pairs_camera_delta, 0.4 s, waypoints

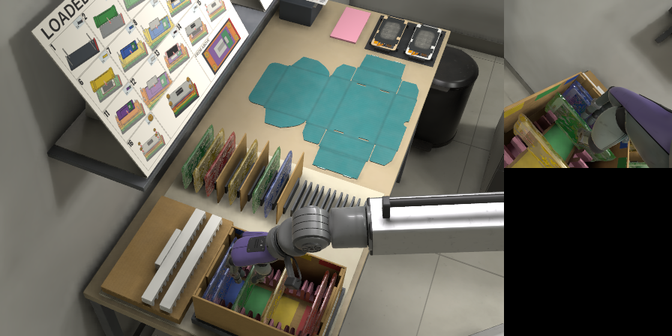R -9 224 1235, -1 61 79, -98 -17 12, 17, tips 16 32 122, 23 65 123, 6 63 123, -8 28 68, -17 31 59. Base. Camera 1205, 0 -63 -77

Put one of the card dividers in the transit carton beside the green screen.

position x=+2 y=-29 z=-27 grip=+1 thumb thumb_x=+0 thumb_y=-1 thumb_z=+0 index index_x=+0 index_y=-1 index_z=+0 middle middle_x=+0 middle_y=+0 middle_z=+0 ring ring_x=-1 ring_y=+2 ring_z=+8 little little_x=+0 little_y=+1 little_z=+8 | base forward=+0 left=+0 turn_left=+0.0
